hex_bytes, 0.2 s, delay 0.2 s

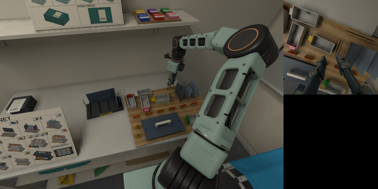R 199 557 619, 0 100 0, 64 0 77, 30. Base. Head -12 47. Camera 741, 0 73 68, 100 0 0

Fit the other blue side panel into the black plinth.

73798384A7F47F7AE8C85800800800800800
